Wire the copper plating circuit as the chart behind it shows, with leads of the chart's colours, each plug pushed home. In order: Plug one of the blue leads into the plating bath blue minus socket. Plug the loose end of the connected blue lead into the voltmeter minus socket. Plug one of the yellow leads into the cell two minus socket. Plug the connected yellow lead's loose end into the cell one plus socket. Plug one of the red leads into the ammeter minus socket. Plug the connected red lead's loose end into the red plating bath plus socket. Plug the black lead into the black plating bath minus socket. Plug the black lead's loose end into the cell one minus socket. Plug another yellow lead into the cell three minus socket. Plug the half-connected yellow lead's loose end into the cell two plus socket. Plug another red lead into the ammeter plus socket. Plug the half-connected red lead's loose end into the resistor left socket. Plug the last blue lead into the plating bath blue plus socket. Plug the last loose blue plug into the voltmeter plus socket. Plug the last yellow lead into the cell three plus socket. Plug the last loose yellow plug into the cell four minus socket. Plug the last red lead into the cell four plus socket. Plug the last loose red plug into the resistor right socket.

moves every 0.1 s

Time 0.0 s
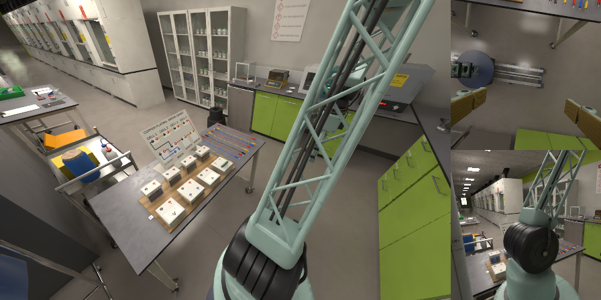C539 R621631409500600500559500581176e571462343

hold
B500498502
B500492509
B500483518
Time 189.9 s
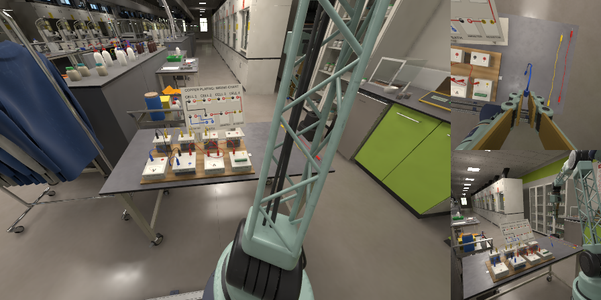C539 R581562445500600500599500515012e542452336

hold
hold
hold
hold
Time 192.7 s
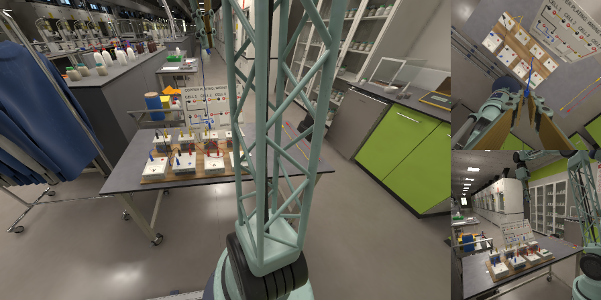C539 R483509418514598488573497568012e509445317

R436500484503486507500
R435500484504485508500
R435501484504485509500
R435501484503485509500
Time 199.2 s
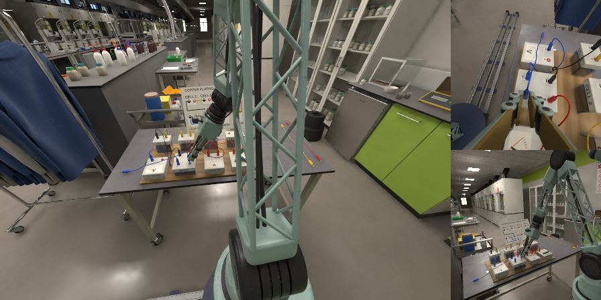C539 R457628396449586493486500599012e510453342

R500509500
R500509500
R500509500
R500510500
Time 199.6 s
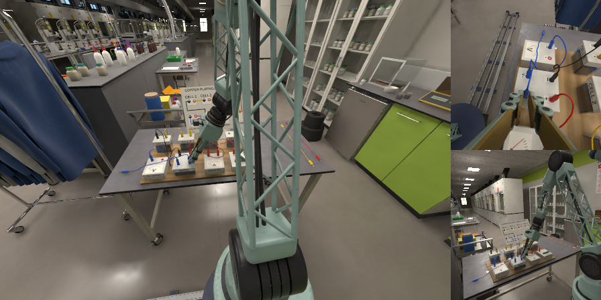C539 R457631396449586493486500599012e510455346

R500510500
R500510500
R500511500
hold
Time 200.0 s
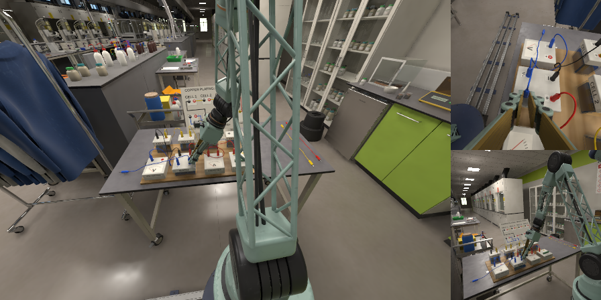C539 R457633396448585493486500599013e510456349

hold
hold
R500503500
R500501500500500498513
R500500500
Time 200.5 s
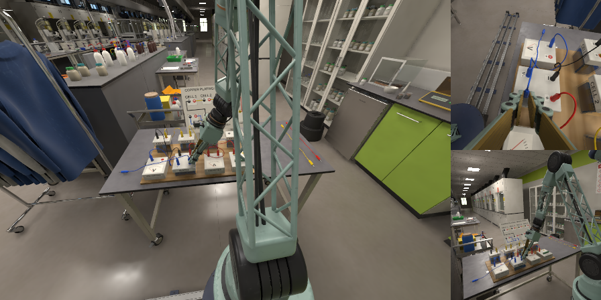C539 R457633396449585493486500599013e510456348

hold
hold
hold
R502497500
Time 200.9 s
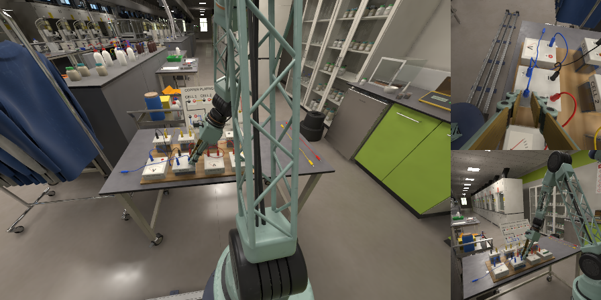C539 R457633396449586493486500599026e509456348

R504492500
R507484501498502499500
R509478502496505497500
R510474501493509494500
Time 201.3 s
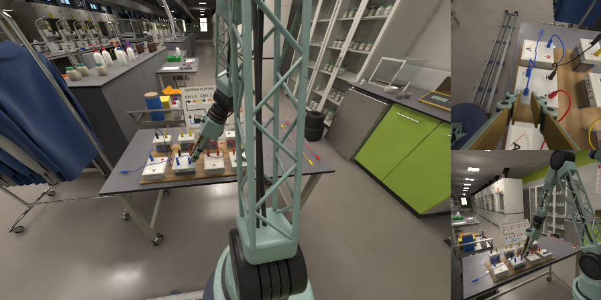C539 R460627396451587492489503599026e511453342

R508473501491512492500
R506473501490513491500
R504474501491514490500
R502474500493515489500
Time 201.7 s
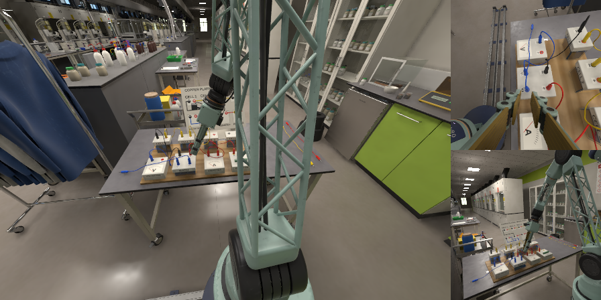C539 R463615396460591490510515598026e511449330

R501475500493516488500
R498477501495517487500
R493481501497517487500
R488483500499517487500
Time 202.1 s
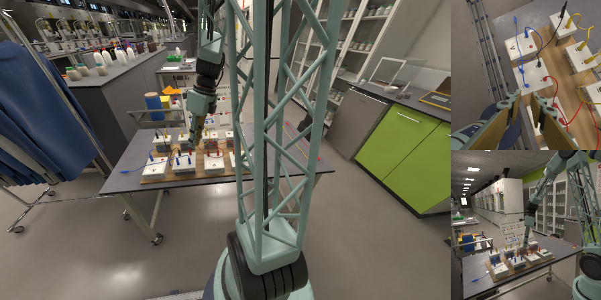C539 R462605397475596491537518591026e509446320

R485487501499517487500
R479492500499518488500
R474496500499518489500
R472498500499518489500
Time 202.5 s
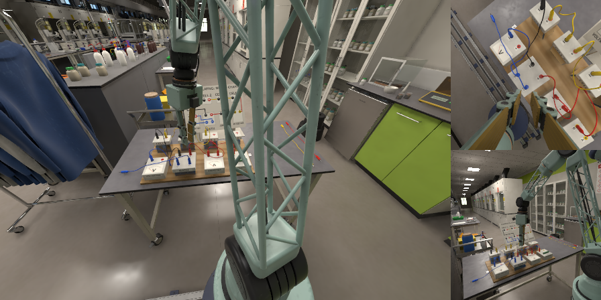C539 R453601397492600495562509578026e502446317

R469499500499520489500
R464500500499522490500
R460501500499525491500
R456500500498528492500
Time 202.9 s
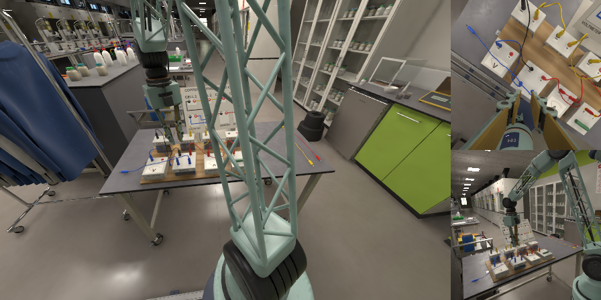C539 R439600396507600494584497554026e490449323

R453500499498530494500
R452500499498532497500
R451500499497532500500
R451500500496532503500
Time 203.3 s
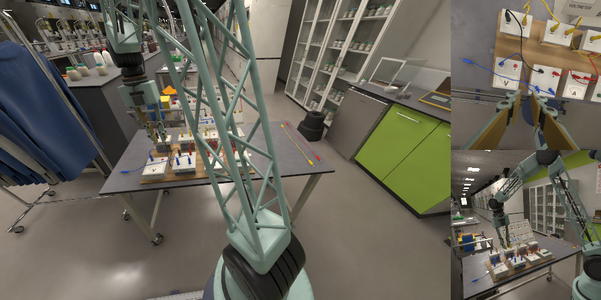C539 R418600396511599488599491512026e476456331

R451501500496532506500
R451500500495533507500
R451500500494532508500
R451500500493532509500
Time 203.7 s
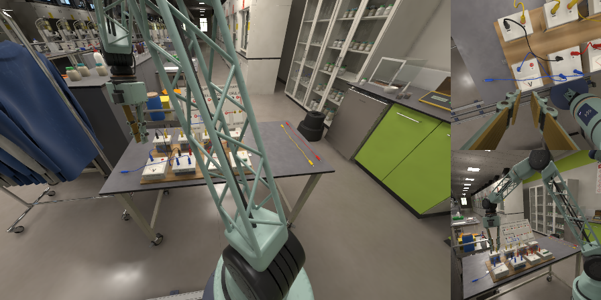C539 R397600396498598479594495466026e469461337

R453502499492532510500
R456507501492532511500
R460515501493533512500
R465523501493533512500
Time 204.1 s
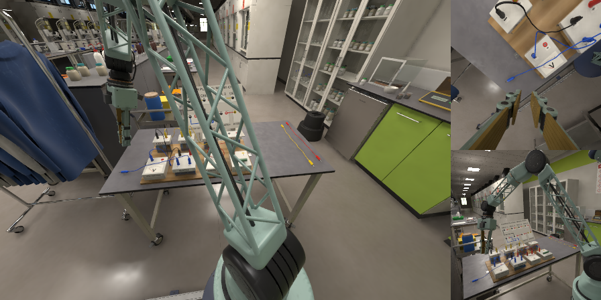C539 R378604395476594475569498427026e466463341

R470531501494532513500
R473537502496531513500
R479535502498529512500
R484531503499525510500
